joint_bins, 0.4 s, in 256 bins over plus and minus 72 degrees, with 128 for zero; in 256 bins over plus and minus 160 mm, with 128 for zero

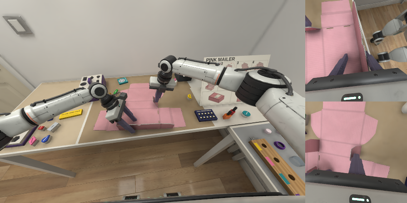R joints 84 16 -92 65 86 -72 50, 593 -54 859, 14 16 -98, 0 -99 -16, 0. L joints 64 40 -76 94 93 -72 -43, 442 86 822, -12 -44 -89, -99 5 11, 68. Torso joints 351. Base. Head -3 47. Camera 146 -5 1320, 68 -4 -73, -5 -100 0

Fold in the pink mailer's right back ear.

123 119 123 117 127 135 128 0 128 128 128 128 128 128 128 139 128 128 128 128 128 128
